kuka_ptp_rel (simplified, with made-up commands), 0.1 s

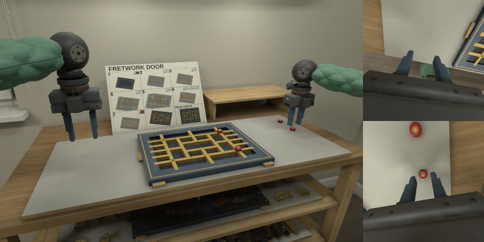R joints 86 65 -78 104 90 -99 39, 748 -434 51, 0 0 -100, -1 -100 0, 32. L joints 118 65 -104 118 105 -95 51, 645 350 156, 0 1 -100, -1 -100 -1, 45. Torso joints 451. Base. Camera 65 253 416, 88 -26 -39, -29 -96 -1

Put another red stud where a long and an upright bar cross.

R: PTP_REL {A1 -0.48, A2 0.07, A3 -0.09, A4 0.07, A5 -0.31, A6 0.47, A7 -0.04}
